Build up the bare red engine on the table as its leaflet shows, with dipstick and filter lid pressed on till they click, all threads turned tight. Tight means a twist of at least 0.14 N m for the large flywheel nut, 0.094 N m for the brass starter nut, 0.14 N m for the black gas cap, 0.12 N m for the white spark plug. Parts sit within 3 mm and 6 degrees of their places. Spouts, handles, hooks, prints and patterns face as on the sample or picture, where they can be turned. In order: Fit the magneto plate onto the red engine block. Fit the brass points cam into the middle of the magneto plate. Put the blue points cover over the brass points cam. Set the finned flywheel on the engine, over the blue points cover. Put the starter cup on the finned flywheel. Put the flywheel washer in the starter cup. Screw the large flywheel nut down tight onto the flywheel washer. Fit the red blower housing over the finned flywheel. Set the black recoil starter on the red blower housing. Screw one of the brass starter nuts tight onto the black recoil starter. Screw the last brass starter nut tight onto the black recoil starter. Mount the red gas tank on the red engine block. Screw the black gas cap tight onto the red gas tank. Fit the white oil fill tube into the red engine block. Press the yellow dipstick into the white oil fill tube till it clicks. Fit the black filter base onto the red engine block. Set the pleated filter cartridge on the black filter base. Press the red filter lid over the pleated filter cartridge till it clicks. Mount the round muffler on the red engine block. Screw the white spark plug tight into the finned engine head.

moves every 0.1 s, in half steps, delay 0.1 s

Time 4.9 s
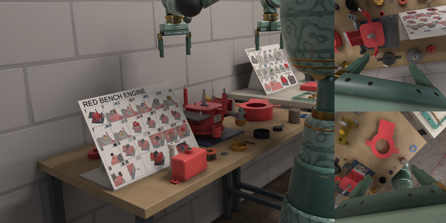C514 R616543697499600500599501512110e687489694 L502539640500600500410500457110e514490566

R594550561500536500500 L498512571
R594548561502536499500 L498508548
R590546558502536499500 L499506526
R585544554500534500500
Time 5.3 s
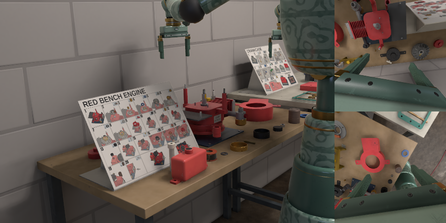C514 R636554711499600500599501484110e705493693 L502542654500600500410499457110e517495583

R571538546500526500500
R553526534502518499500
R529514518502512499500
R510504506
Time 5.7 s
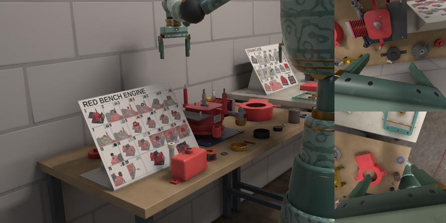C514 R650561720499600501594501467110e715494690 L502542654499600500410499457110e518495584

hold
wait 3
L500498500
hold
Re500508500
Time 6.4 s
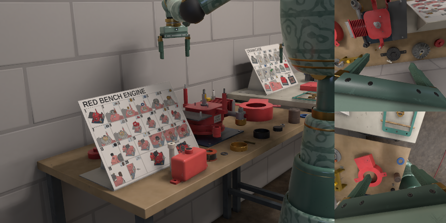C514 R651561720499600501594501465110e716494690 L502542654499600500410499457110e518495584

hold
Re501510502 Le497510499
Re503510505 Le496512500
R500498500e503512505 Le494514501
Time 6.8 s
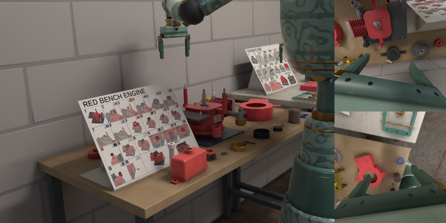C514 R651562720499600501594501466110e716495690 L502542654499600500410499457110e518496584

Re501510506 L500496500e493512500
Re504512507 Le493512500
Re504516507 Le491514501
Re505518509 Le491516501
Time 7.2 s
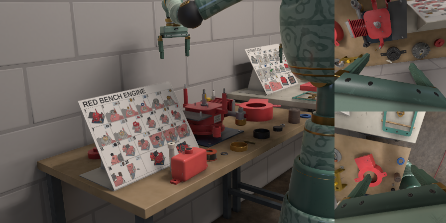C514 R651561720499600501594501466110e717498691 L502542654499600500410499457110e516499584

Re503518510 Le489516502
R500498500e503518510 Le489516502
Re503520510 Le489516502
Re503520510 L500498500e488516503
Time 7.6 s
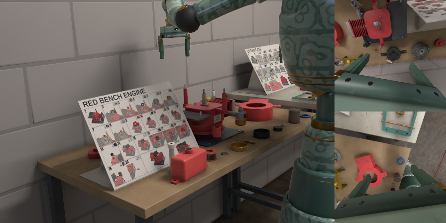C514 R651561720499600501594501466110e719502693 L502542654499600500410499457110e514503584

Re504520511 Le488516503
R500498500e503520512 Le488516503
Re503520512 Le488516503
R500498500e503520512 Le488516503
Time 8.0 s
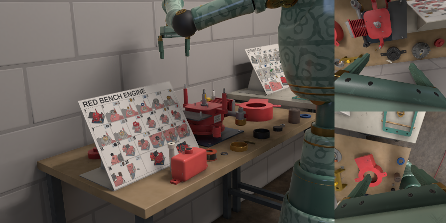C514 R651561720499600501594501466110e720507695 L502542654499600500410499457110e511506585

Re501520513 Le489516504
Re500522512 Le489516504
Re500520512 L500498500e490516503
Re500518512 Le490514503
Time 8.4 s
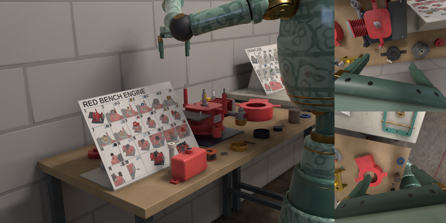C514 R651561720499600501594501466110e720511698 L502542654499600500410499457110e509510586

R501500502e500518512 Le490514503
Re500518512 Le490514503
Re500518512 Le491514505
Re500518512 Le491514505
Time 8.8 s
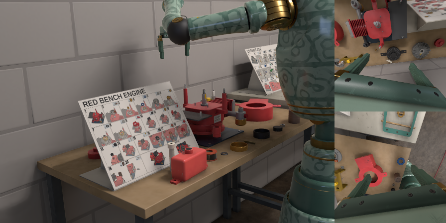C514 R651561720499600501594501466110e721515700 L502542654499600500410499457110e507513587

Re498518513 Le491512505
Re498518513 Le491512505
R500500500e498518513 Le491514505
Re497516511 Le493512504
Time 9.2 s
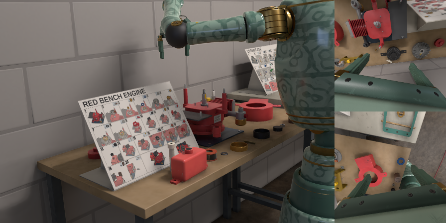C514 R651561720499600501594501466110e721519703 L502542654499600500410499457110e505516588

Re498512508 Le496510505
Re498510508 Le496508505
Re498510508 Le497508502
R500502500 L500502500
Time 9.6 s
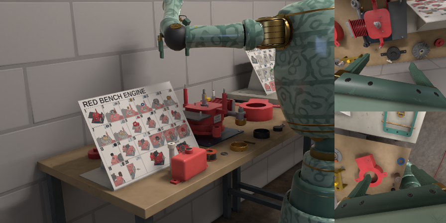C514 R651561720499600501594501466110e720522705 L502542654499600500410499457110e504518589

Re498506504 Le498504501
Re499508505 Le498506501
hold
R500502500 L498502501
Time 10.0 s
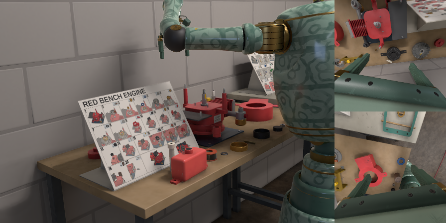C514 R651561720499600501594501466110e720524706 L502542654499600500410499457110e503519589

hold
L501500497
R500500500
hold
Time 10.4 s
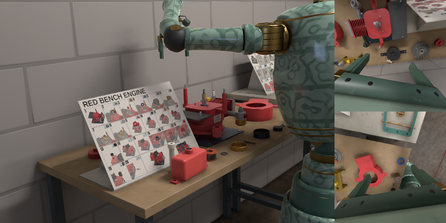C514 R651561720499600501594501466110e720524706 L502542654499600500410499457110e503519589

hold
L502500499
B500499505
B500497514
B500495524
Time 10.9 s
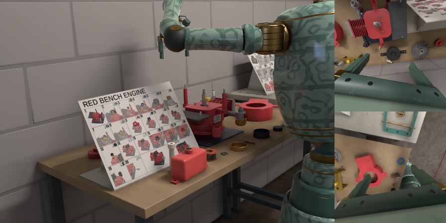C514 R650561720499600501594501466110e720524706 L502542654499600500410499457110e503519589

B500494534
B500492544
B499490553
B499489560
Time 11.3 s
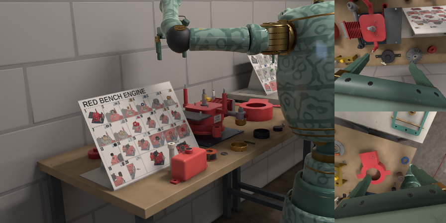C514 R640562722499600501597501476110e710524715 L498542640499600500415499448110e506519576

B500488567
B500486572
B500485575
B500485578
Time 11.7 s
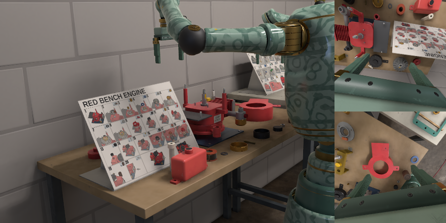C514 R619562720499600501600501496110e689524728 L496542613499600500427499432110e517519552

B500485579
B500486579
B500486577
B500486573
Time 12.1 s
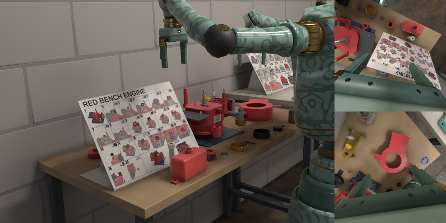C514 R595562714499600500598501519110e661524738 L501542581499600500445499417110e536519526

B500487569
B500488564
B500489556
B500491548
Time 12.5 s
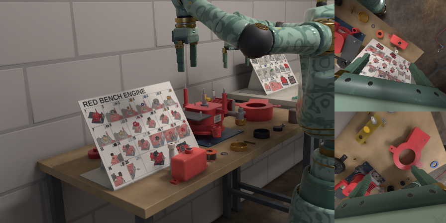C514 R575562704499600500592501540110e635524741 L511542554499600500464500407110e557519507

B500493539
B500495529
B500497518
B500498508
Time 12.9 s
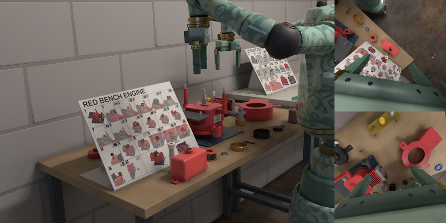C514 R565562696499600500586501550110e620524740 L520542539499600500475500403110e571520499

hold
hold
hold
hold
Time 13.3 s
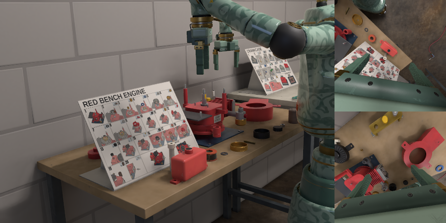C514 R563562695499600500586501552110e618524740 L521542538499600500477499403110e572519498

R502508522500508500496
R503520548500516500488
R506534575500526500500
R507542595500532500491
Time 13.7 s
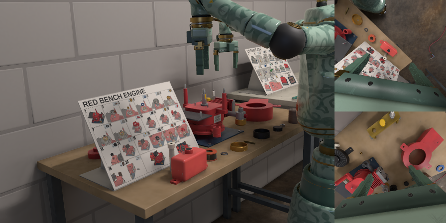C514 R564564700499600500588501547098e621525742 L521542538499600500477499403110e572519498

R508546605500536500500
R509548608500538500491
R509548608502538501500
R509548608502538501492
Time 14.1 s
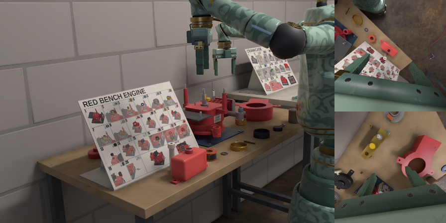C514 R565574722499600499598501522080e633529746 L521542538499600500477499403110e572519498

R508548610502538501500
R506548609502538501500
R507548607502536501500
R507554603501536503500
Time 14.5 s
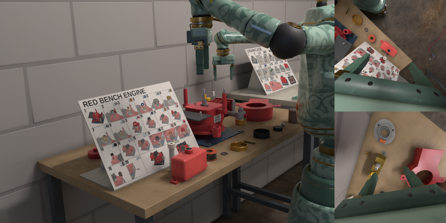C514 R566584745499600500600501493072e639532747 L521542538499600500477499403110e572519498

R504568591501538503500
R505582579500538500497
R504590563502536501497
R503588550502532501500
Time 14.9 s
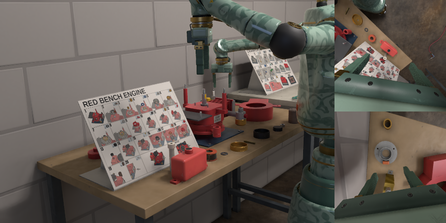C514 R568599766499600499594500466069e637536746 L521542538499600500477499403110e572519498

R500570530502524501500
R500550513502516501500
R497524501501508503500
R498506499
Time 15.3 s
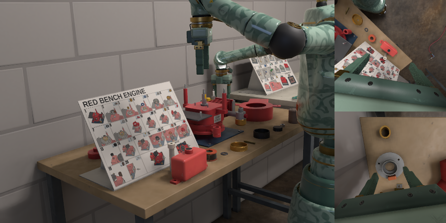C514 R568615774500600500586500448069e632543743 L521542538499600500477499403110e572519498

hold
hold
R501500498
hold
R501512498
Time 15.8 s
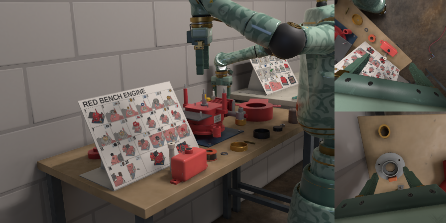C514 R568616774499600500585501448069e632543743 L521542538499600500477499403110e572519498

R499532497
R499542497
R500538500
R500522500500498500500
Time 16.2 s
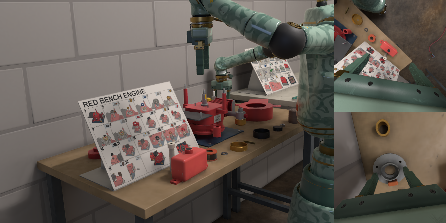C514 R568623773499600500585501448069e630546742 L521542538499600500477499403110e572519498

hold
R502500501500500500460
R502500501500500500460
R501500498500500500460
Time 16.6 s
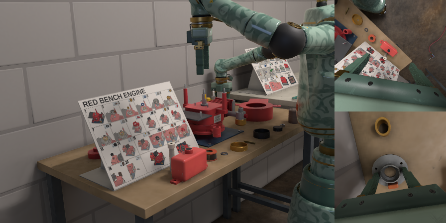C514 R567625773499600500585501448052e629548740 L521542538499600500477499403110e572519498

R501500498500500500490
R500490500500498500490
R500474500500494500490
R497448490500482500500
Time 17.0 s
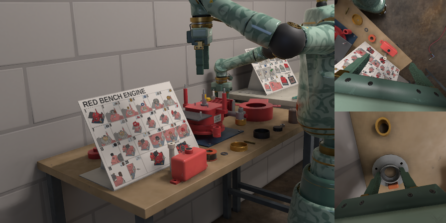C514 R567623773499600500586501449052e629547741 L521542538499600500477499403110e572520498

R495420474500462500500
R488400459500446500500
R484394445498438499500
R481398435499436497500
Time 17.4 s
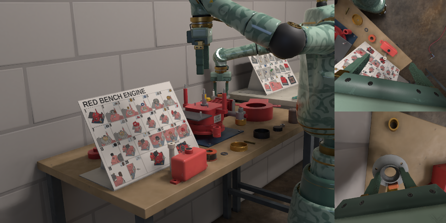C514 R566606767498600500597502478052e634541744 L521542538499600500477499403110e572519498

R480406428499436497500
R476426414498438499500
R472450398498436499500
R467466387500434500500
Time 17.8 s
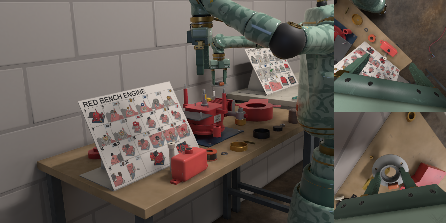C514 R561588750499600500597501525052e635535746 L521542538499600500477499403110e572519498

R465472382500434500500
R466472379498434499500
R467472381498434499500
R467474383498436499500
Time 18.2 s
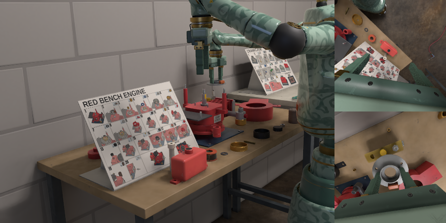C514 R554582725499600500573501568052e626536743 L521542538499600499477499403110e572519498

R466474380500434500500
R467474381500434500500
R467472381500436500500
R467472383498436499500
